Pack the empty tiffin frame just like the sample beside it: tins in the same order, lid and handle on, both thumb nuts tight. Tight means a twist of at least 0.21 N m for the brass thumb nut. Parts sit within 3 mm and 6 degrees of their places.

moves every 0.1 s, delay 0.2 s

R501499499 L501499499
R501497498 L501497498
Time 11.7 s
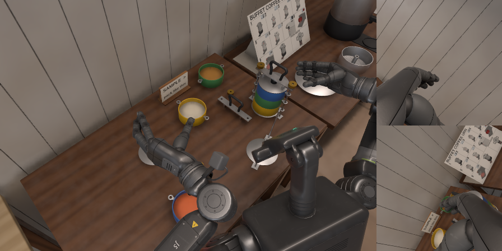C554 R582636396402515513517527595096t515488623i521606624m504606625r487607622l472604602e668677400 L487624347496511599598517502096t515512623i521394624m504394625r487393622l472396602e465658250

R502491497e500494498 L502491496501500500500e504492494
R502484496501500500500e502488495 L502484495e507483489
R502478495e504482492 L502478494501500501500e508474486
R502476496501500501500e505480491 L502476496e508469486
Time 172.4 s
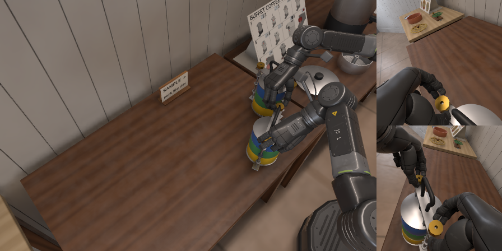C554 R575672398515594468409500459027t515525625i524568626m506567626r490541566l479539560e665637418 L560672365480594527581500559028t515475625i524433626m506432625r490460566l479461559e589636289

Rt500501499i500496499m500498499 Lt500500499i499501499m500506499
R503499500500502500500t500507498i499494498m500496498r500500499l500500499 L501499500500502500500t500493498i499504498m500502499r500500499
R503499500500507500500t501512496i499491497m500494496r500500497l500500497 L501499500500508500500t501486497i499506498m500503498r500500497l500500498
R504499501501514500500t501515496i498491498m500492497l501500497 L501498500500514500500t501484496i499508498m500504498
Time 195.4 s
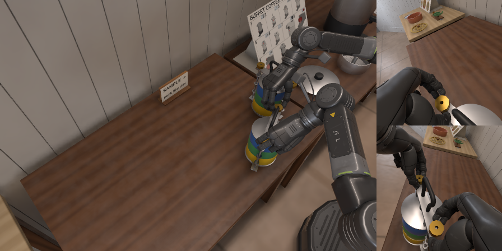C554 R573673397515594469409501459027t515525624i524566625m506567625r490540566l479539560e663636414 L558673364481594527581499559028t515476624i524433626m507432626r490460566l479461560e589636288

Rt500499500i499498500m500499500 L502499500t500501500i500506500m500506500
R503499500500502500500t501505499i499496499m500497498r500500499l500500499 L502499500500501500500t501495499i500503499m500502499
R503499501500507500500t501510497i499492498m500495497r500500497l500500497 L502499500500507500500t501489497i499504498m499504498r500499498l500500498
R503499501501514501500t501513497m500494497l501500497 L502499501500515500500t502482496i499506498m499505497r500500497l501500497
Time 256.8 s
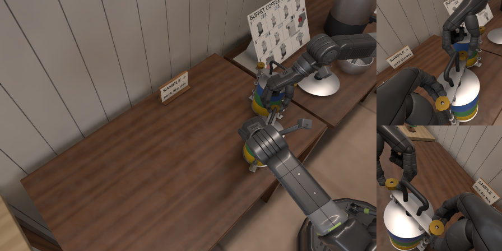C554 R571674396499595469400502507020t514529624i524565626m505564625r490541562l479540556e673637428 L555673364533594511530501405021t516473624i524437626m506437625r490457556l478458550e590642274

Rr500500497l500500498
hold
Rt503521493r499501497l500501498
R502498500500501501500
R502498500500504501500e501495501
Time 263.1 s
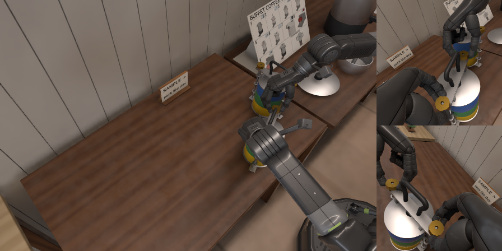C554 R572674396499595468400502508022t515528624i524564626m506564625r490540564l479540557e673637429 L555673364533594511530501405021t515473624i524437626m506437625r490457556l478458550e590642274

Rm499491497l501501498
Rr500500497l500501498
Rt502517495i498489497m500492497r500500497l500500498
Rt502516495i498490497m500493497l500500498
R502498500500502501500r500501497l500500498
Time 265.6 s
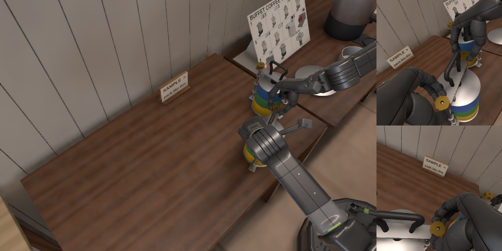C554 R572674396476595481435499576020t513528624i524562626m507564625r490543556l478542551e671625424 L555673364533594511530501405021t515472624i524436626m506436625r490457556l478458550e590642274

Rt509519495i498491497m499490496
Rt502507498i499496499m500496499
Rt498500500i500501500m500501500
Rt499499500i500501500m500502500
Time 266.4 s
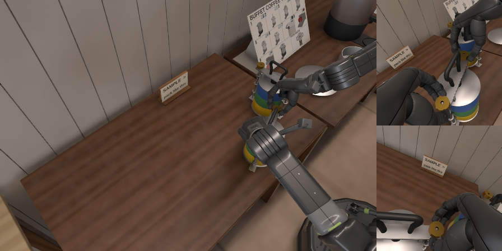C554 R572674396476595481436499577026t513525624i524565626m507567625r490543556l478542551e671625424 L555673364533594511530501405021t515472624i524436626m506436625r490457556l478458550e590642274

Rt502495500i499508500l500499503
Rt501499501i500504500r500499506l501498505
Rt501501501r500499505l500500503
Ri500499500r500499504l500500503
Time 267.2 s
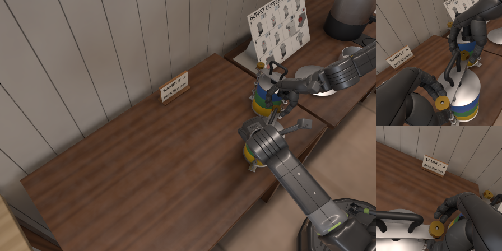C554 R572674396477595480432499574038t515520624i524573625m507573625r490540565l478540558e671626425 L555673364533594511530501405021t516472624i524436626m506437625r490457556l478458550e590642274

R501498502499466499500e510512514
R500498502499468500500
R500499501499475501500l501499501
R500499500499486501500
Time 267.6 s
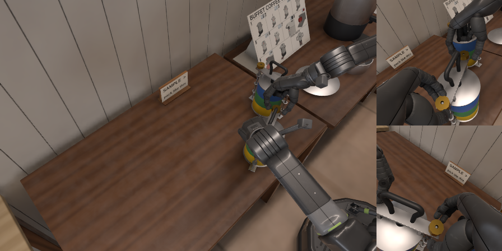C554 R573674397489595472408502540038t515520624i524573625m507573625r490540566l478540559e675630430 L555673364533594511530501405021t516472624i524436626m506437625r490457556l478458550e590642274

R501499500500494500500
R502498500500499500500
hold
hold
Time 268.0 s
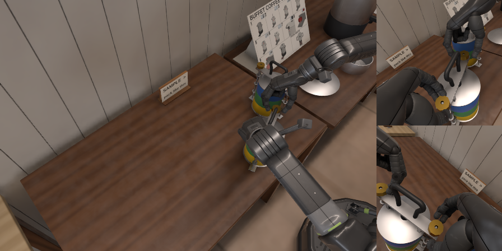C554 R572674396493595470404501528038t515520624i524573625m507573625r490540566l479539560e675632430 L555673364533594511530501405021t516472624i524436626m506437625r490457556l478458550e590642273

Rt500505500i500496500m500495500
R501499500
Rt500505500i500496500m500495500
Rt500504500i500496500m500495500
Rt500504500i500496500m500495500
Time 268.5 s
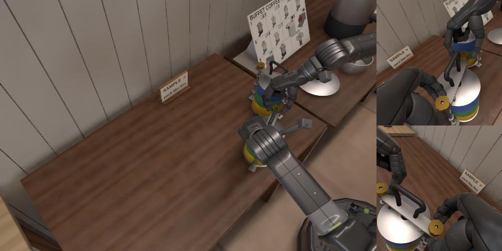C554 R572674396493595470404501528030t515524624i523570625m507569625r490540566l479539560e675632430 L555673364533594511530501405021t516472624i524436626m506437625r490457556l478458550e590642274

Rt500504500i500496500m500495500
Rt500499500i500498500m500495500
Rt501511497i499495499m499495498r500500499l500500499
Rt502524492i499489497m499490495r500500497l500500498
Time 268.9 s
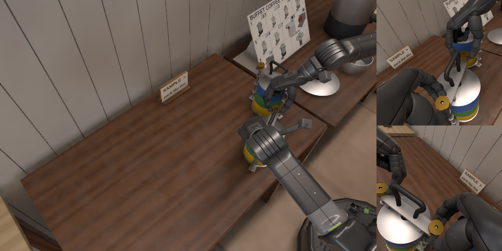C554 R572674397493595470404501528023t515527624i524566625m506563626r490540566l479539560e675632430 L555673364533594511530501405021t516472624i524436626m506437625r490457556l478458550e590642274

Rt504535485i498484494m499485492l501500497
Ri498484494r500500497
Rt505533486i497483494m499484493r500500497l501501497
Rr500500497 Lt501487496m500504499
Rr500500497l500500498
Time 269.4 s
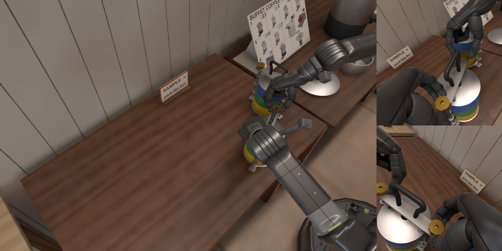C554 R572675396493595470404502528019t514530624i524565625m506563625r490540562l479539556e675632430 L555673364533594511530501405021t516472624i524436626m506437625r490457556l478458550e590642274

Rr500500497l500500498
hold
R502498500500501500500r500501497l500501498
R502498500500503500500
R502498500500506500500
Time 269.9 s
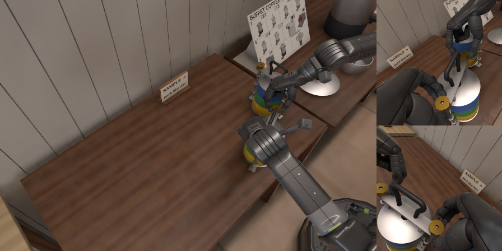C554 R572674396493595470404501528019t514530624i523565625m505562625r491540559l479540553e675632430 L555673364533594511530501405021t516472624i524436626m506437625r490457556l478458550e590642273

R502498500500509501500i498482494r499501499l500501499
R502498500501510501500
R503498500501511500500
R502498500500511500500m501483492r500502499l500501499e498492496
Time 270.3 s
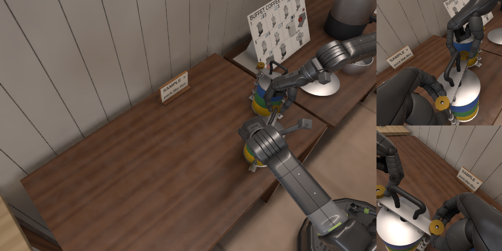C554 R572674396489595471407501537019t512530624i523565625m505563625r490541557l479541552e675631430 L555673364533594511530501405021t516472624i524436626m506437625r490457556l478458550e590642273

R502499500500511500500
R502498500500511501500
R502498500500511501500
R502498500500511500500t511532487m498482491
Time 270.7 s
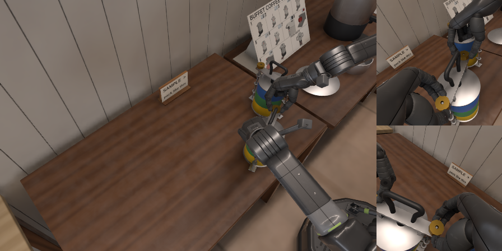C554 R572674396485595473414501550019t510530623i524564625m507564626r490543556l478542551e674628429 L555673364533594511530501405021t516472624i524436626m506437625r490457556l478458550e590642274

R502498500501512500500
R502499500501511501500t513532486m498481490
R502499500500509501500
R502499501500506500500t516533486m499482491
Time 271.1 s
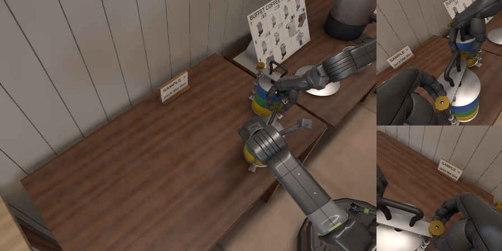C554 R572674396481595476422500563018t508530623i524564625m506564626r490543556l478542551e673627427 L555673364533594511530501405021t516472624i524436626m506437625r490457556l478458550e590642274

hold
hold
Rt518533486
hold
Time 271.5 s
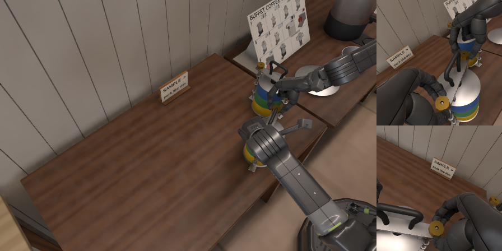C554 R572674396479595478426499568018t508530623i524564625m507563625r490543556l478542551e673626427 L555673364533594511530501405021t515472624i524436626m506437625r490457556l478458550e590642274

hold
Rt519534485
hold
Rt511520494i498490497m499489495
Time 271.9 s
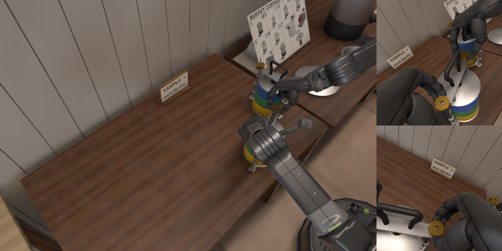C554 R573674396479595478426499567018t509530623i524564625m507563625r490543556l478542551e673626427 L555673364533594511530501405021t515472624i524436626m506436625r490457556l478458550e590642274

Rt501502500i500499500m500499500
Rt499499500i500501500m500501500
Rt500499500i500501500m500502500
R502500500t500499499i500502499m500503500
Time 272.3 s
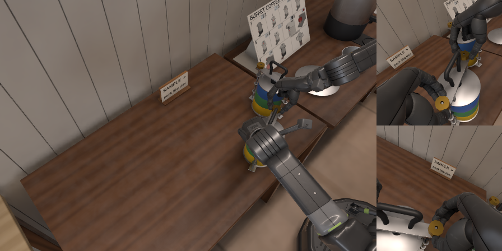C554 R573674396479595478426500568020t509529624i524565626m508563625r490543556l478542551e673626427 L555673364533594511530501405021t515472624i524436626m506437625r490457556l478458550e590642274

Rt501498499i500503499m500504500
Rt503492500i500509500m499509500r500499502l500499501
Rt505492501m499510500r500498506l501498505
Rt505495501i500504501m499505500r500499505l500498504
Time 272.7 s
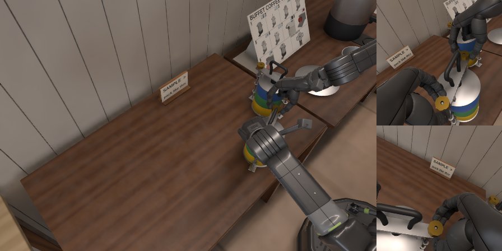C554 R573674396479595478427500568026t509526623i524568625m508567625r490543556l478542551e673626427 L555673364533594511530501405021t515472624i524436626m506437625r490457556l478458550e590642274

Rr500499503l501498504
Rt502501500r500498504l500499504
Rm500499500l501499504
R501498500500496500500l500500503
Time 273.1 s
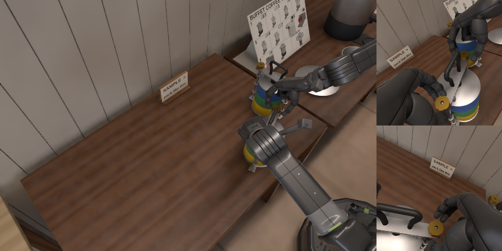C554 R573674396479595478427500568039t514520624i524573626m506574625r490541561l478539556e673626427 L555673364533594511530501405021t515472624i524436626m506437625r490457556l478458550e590642274

R501498500499488500500r500500502
R500499501499478500500e506506509
R500499501499469500500r500501501
R500498501499465500500r500501501
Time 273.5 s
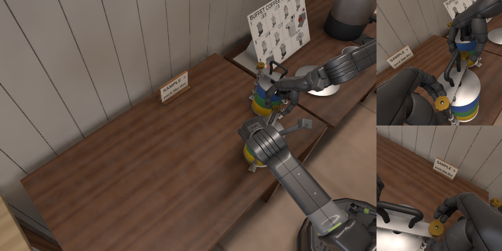C554 R573674396482595475420501560038t515521624i524573626m506573625r490539565l478539559e674628429 L555673364533594511530501405021t515472624i524436626m506437625r490457556l478458550e590642274

R500498501499469500500
R500498501500478501500
R501498500500488501500
hold
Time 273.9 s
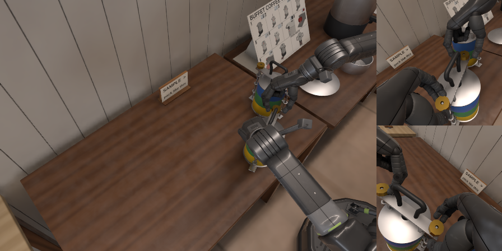C554 R572674396495595469402501519037t515521624i524573626m507573625r490540566l478539559e674634430 L555673364533594511530501405021t515472624i524437626m506437625r490457556l478458550e590642273

hold
hold
hold
hold
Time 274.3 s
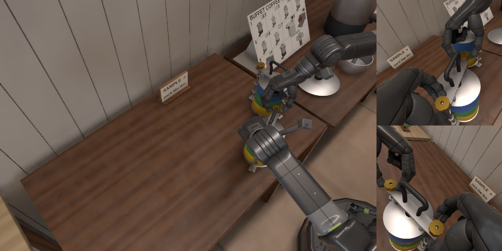C554 R572674396497595469401501513037t515521624i524573626m507573625r490540566l478539559e674635430 L555673364533594511530501405021t515472624i524436626m506437625r490457556l478458550e590642273

hold
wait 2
Rt500502500i500495499m500497500
Rt500504500i500493499m500495500
Ri500494500m500495500
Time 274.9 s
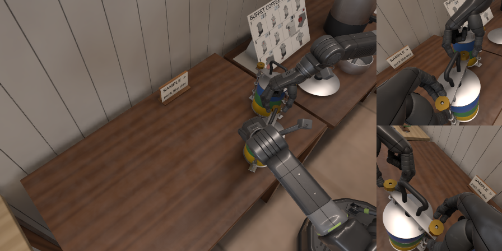C554 R572674396497595469401501513036t515521624i524572626m506573625r490540566l478539559e674635430 L555673364533594511530501405021t515472624i524437626m506437625r490457556l478458550e590642273

Rt500504500i500496500m500495500
Rt500503500i500501500m500495500
Rt500503500m500495500 Lt502487497
Rt500503500m500499500
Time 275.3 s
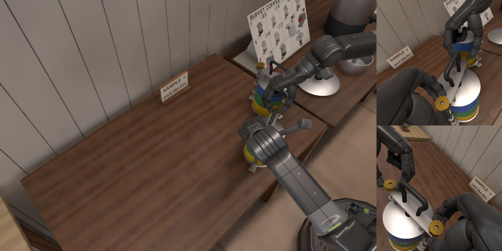C554 R572674396497595469401501513026t515526624i524568625m506566626r490540566l478539559e674635430 L555673364533594511530501405021t515472624i524437626m506437625r490457556l478458550e590642273

Rt500504500
Rt500499500m500498499
Rt501509498i499495499m500493498r500500498l501500499
Rt501515496i499492498m499490496r500500497l501500497
Rm499491497
Rt502517495i499492498m499490496r500500497l501500497
Rt502520493i498491498m500489496r500500497l501500498
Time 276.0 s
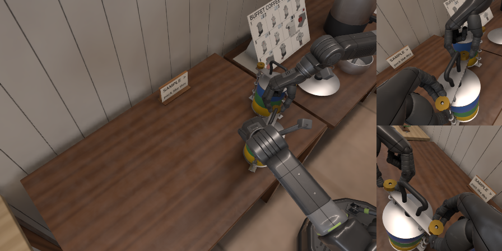C554 R572674396497595469401501513021t515529624i524566625m506564625r490540563l479539557e674635430 L555673364533594511530501405021t516473624i524437626m506437625r490457556l478458550e590642273

Rt502522492i498490497m500488495l500500498
Rt502523492i498489497m500487495r500500497l500500498
Rl500500498
Rr500500497l500501498
R501499500500501500500
R502499500500503500500
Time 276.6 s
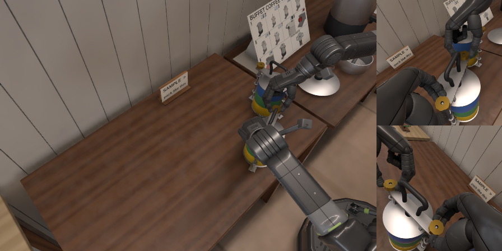C554 R572674396497595469401501513020t515530624i524566625m506564625r491540559l479539553e674635430 L555673364533594511530501405021t516473624i524437626m506437625r490457556l478458550e590642273

R502499500500504500500r499501499l500501499
R502499500500507500500
R502499500500510500500
R502499500500511500500r500501499l500501499
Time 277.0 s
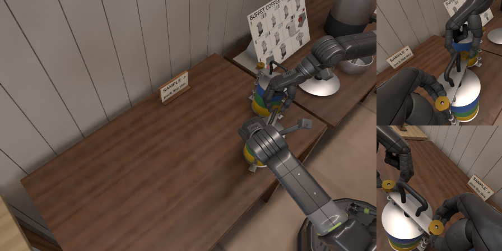C554 R572674396496595469401501517020t514529624i524566625m506564625r490540557l479541552e675634430 L555673364533594511530501405021t516473624i524437626m506437625r490457556l478458550e590642274

R502499500501511500500t504524491m499486494e500490498
R503499500501511500500t506528489i498487496m499484493r500501499
R502499500500511500500t507531487i498486495m499483492r500502499
R502499501500510500500t508531487i498485495m499482491
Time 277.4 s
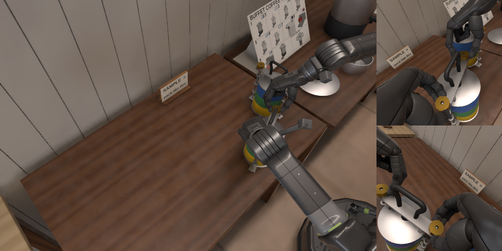C554 R572674396491595471405501532020t512530624i524566625m506564626r490541556l478542551e675630430 L555673364533594511530501405021t516473624i524437626m506437625r490457556l478458550e590642274

R502499501500511500500m499481491
R502499500501511501500t509531487
R502499500501510501500
R502499500500509500500
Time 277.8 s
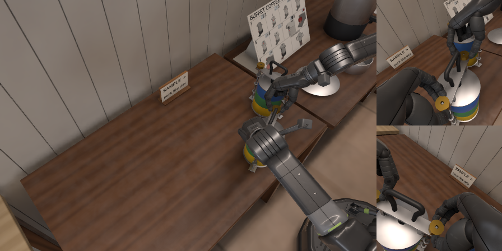C554 R573674396487595472411501546019t511531623i524565625m507564626r490543556l478542551e675628430 L555673364533594511530501405021t516473624i524437626m506437625r490457556l478458550e590642274

R502499500500507500500
Rt511531487i497485495
hold
hold
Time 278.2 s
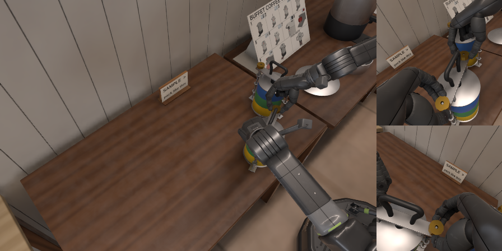C554 R573674396483595474417500555019t511531623i524565625m507564626r490543556l478542551e674627429 L555673364533594511530501405021t516473624i524437626m506437625r490457556l478458550e590642274

Rt508523492i498489497m499487494 Lt501491498i499508497m500503499
Rt502507498i499497499m499497499 Lt500497500i500502500m500501500
Rt500499500i500501500m500501500 Lt500501500i500499500m500499500
R501499501500499500500t500498500i500501500m500502500 L501499500500498501500t500501500i499498500m500498500
R500499501499492500500t500498500i500501500m500503500 L502499499500492501500t500502500i499498500m500498500
R500498501499483500500t500498500i500502500m500503500 L502500499499483502500t500502500i500498500m500497500
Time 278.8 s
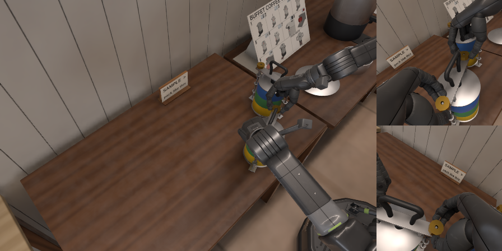C554 R573674396483595475416500555022t511529623i524567625m507564625r490543556l478542551e674627429 L555673364533594512531501405024t515474624i524435626m506436625r490457556l478458550e590642273

R499498501499473500500t501494500i500506500m500508500r500499502l500499501 L503500498498474503500t500506500i500492500m500493500r500501502l500501501
R499497501498466500500t503492500i500507500r500498504l500498504 L504500498497468503500t500505500i500492499m500493500r500503503l500501503
R499498501498462501500t503494501i500504500r500497505l501497504 L504499499497464503500t500503500i500495499r500502506l501502506
R499498501498462501500t503497501m499502500r500499506l501499505 L503499500497464503500r500500505l500501504
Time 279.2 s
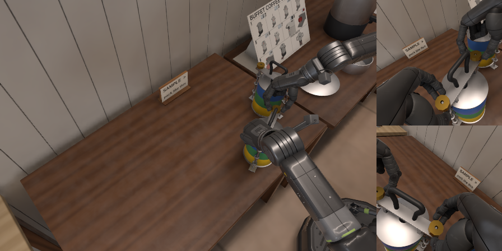C554 R572674396494595469403502523034t512523624i524572625m507572625r490542558l478541552e675633430 L555674364524595518560500420035t515479624i524428626m506429625r490458558l478459552e591640265

R499499500499465500500t502500501 L503498500496463503500r500500503
R499499499499471500500r500500504l500500503 L503498500495460502500r500500502l500500502e496489517
R500499499499479501500e480495469 L502498501496462502500r500500502
Rr500500502l500500502 L502498501496470501500r500500502
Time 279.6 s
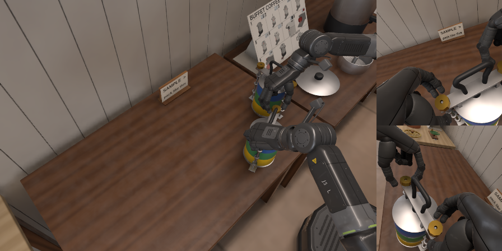C554 R572674396510594467403502475038t515520625i524573625m506573625r490541564l479539557e667638420 L556674364510597522593500463038t515480624i524427625m506427625r490459562l478460556e591635266

L503498501497480500500r500500502l500500502
Rr500500501 L503498500498490500500
L502499500r500501501
Lr500501501l501500501
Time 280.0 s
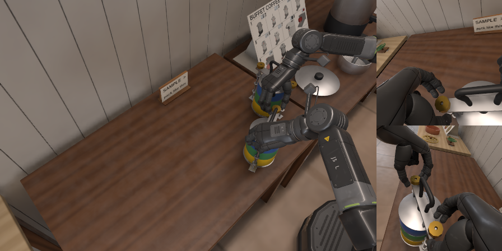C554 R572673396512594468406501466038t515521625i524573625m506574625r490541566l478539559e665637417 L556674364502598521600500493038t515480624i524427625m506427625r490459565l478460558e590633273

hold
L501499500l501501501
hold
R503499500
R503499500
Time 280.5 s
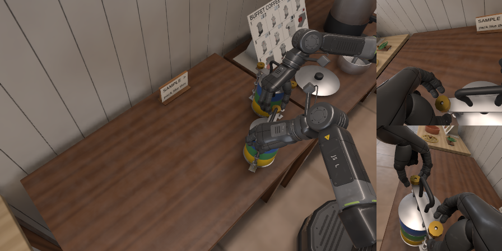C554 R571674396512594468406501466038t515521625i524573625m506574625r490540566l478539559e665637417 L556674364502598520600500493038t515480624i524427625m506427625r490460566l479461560e590633273

hold
hold
Rt500503500i499498500m500498500 Lt500498500i500501500m500502500
Rt500506500i499496500m500495500 Lt500495500i500504500m500504500
Ri500496500m500495500 Lm500504500
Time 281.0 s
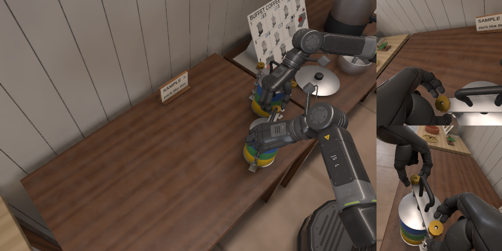C554 R572674396512594468406501466037t515521625i524573625m506573625r490540566l478539559e665637417 L556674364502598520600500493037t515479624i524427625m506428625r490460566l479461560e590633273

Rt500505500i500496500m500495500 Lt500496500i500504500m500504500
Rt500505500i500496500m500495500 Lt500496500i500504500m500504500
Rt500505500i500496500m500495500 Lt500501500i500504500m500504500
Rt500500499i500496500m500495500 Li500504500m500504500
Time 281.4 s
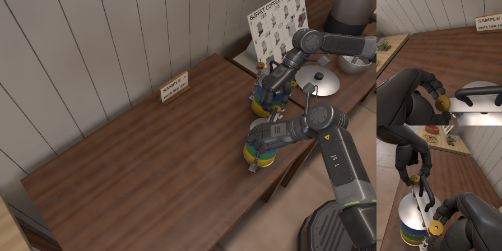C554 R572674396512594468406501466025t515527625i524568625m506567625r490540566l478539559e665637417 L556674364502598520600500493028t515475625i524432625m506433625r490460566l479461560e590633273

R502499500t500504499i500499500m500498499 Li500504500m500504500
Rt501514496i499495498m500495497r500500498l501500499 Li500504500m500504500
Rt502523493i499492497m500492496r500500497l501500497 Li500504500m500505500
Rt502525492i499490497m500490496 Li499499500m500505500
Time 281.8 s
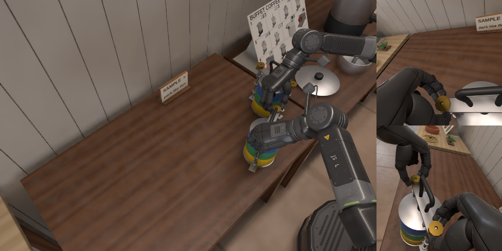C554 R572674396512594468406501466023t515528625i524566625m506565625r490540566l479539559e665637417 L555674364502598520600500493025t515477624i524436625m506437625r490460566l479461560e590633273

Rt502523492r500500497 Lm500506500
Ri498490497r500500497l500500498 Lt500496500i499503500m500502499
Rl500500498 Lt501487497i499508498m500506496r500499498l500500498
Rr500500497l500501498 Lt501479494i499512496m500510494r500500497
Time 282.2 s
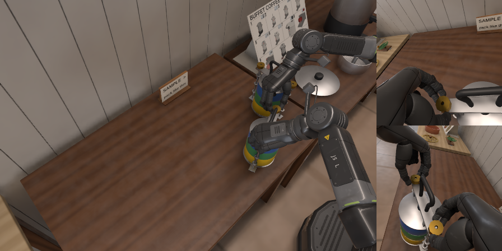C554 R572674396512594468406501466020t515530624i524566625m506564625r490540562l479540556e665637418 L555674363502598520600500493024t515477625i523436626m506439627r490460566l479461560e590633273

Lt501479494l501500497
Rr500501497l500501498 Lt501478493i498512496m500511495r500500497
Lr500500497l501499497
Lr500500497
Rr499501498l500501498 Lr500500497l500500498
Lr500500497l500500498
